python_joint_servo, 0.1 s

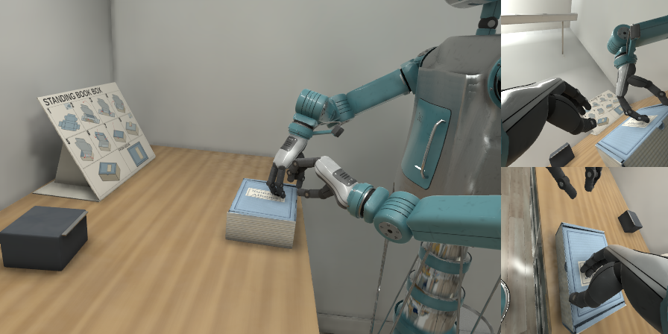R joints 60 14 -69 97 45 -83 30, 438 18 89, -17 -16 -97, 73 65 -23, 46, tips 15 16 124, 21 77 125, 4 77 125. L joints 24 71 -63 122 -98 -31 157, 431 178 164, 62 -58 -53, -49 24 -84, 19, tips 15 -30 125, 21 -64 125, 4 -64 125. Torso joints 366. Base. Camera 499 918 439, 5 -95 -32, -99 -8 8
right.servo_j([1.043, 0.237, -1.200, 1.686, 0.782, -1.454, 0.523])
right.gripper.move(0.046)
right.move_thumb(0.015, 0.016, 0.124)
right.move_index(0.021, 0.077, 0.125)
right.move_middle(0.004, 0.077, 0.125)
left.servo_j([0.422, 1.231, -1.102, 2.122, -1.709, -0.549, 2.745])
left.gripper.move(0.019)
left.move_thumb(0.015, -0.030, 0.125)
left.move_index(0.021, -0.064, 0.125)
left.move_middle(0.004, -0.064, 0.125)
torso.move(0.366)
base.move(0.000, 0.000, 0.000)

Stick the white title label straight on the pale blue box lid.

right.servo_j([1.055, 0.235, -1.193, 1.692, 0.797, -1.475, 0.524])
right.gripper.move(0.047)
right.move_index(0.021, 0.078, 0.126)
right.move_middle(0.004, 0.078, 0.125)
